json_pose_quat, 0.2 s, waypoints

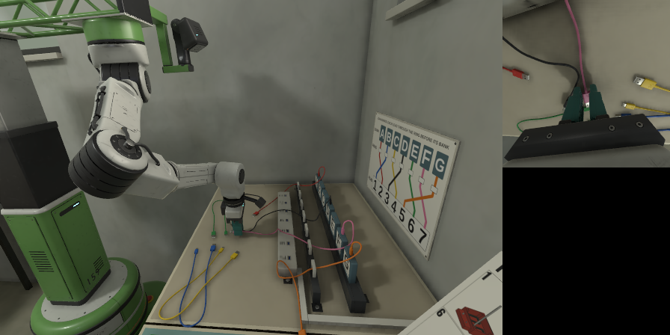R 619 -16 28, 0 16 -99, -1 -99 -16, 16. Base. Camera 751 -680 514, -10 93 -36, 99 9 -6
{"arm": {"position": [0.619, -0.016, 0.028], "rotation": [0.078, -0.997, 0.006, 0.000], "gripper": 0.016}, "base": [0.000, 0.000, 0.000]}

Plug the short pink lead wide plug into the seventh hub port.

{"arm": {"position": [0.619, -0.016, 0.039], "rotation": [0.074, -0.997, 0.006, 0.000], "gripper": 0.014}}
